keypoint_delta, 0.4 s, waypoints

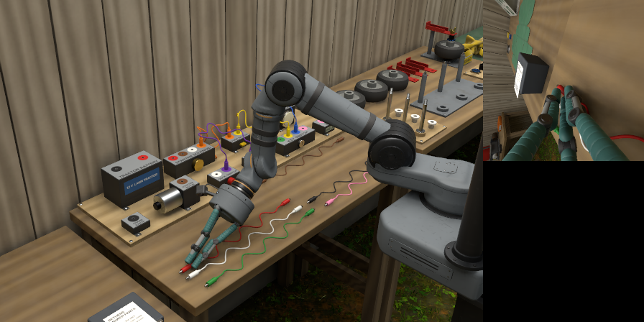R -113 918 1109, -57 56 -61, -45 42 79, 9. Base. Camera 937, 0 50 87, 100 -1 0

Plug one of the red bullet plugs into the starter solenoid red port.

R495466500503514511510505497 B500500500
